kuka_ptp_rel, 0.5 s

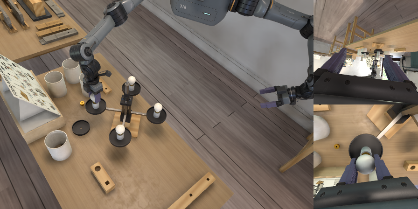R joints 70 22 -57 26 -82 -30 109, 633 -336 224, 0 -1 -100, 38 92 -1, 43. L joints 105 93 -128 83 -72 53 -6, 313 499 310, 7 -78 -62, 100 9 0, 94. Torso joints 521. Base. Camera 1275 128 1145, -62 -13 -77, -34 93 12

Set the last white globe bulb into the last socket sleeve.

R: PTP_REL {A1 -0.81, A2 -0.57, A3 4.48, A4 -1.04, A5 -0.01, A6 -4.16, A7 23.96}
R: GRIP(55.0)
L: PTP_REL {A1 0.00, A2 -0.06, A3 -0.01, A4 -0.05, A5 0.03, A6 0.03, A7 0.01}
L: GRIP(94.0)
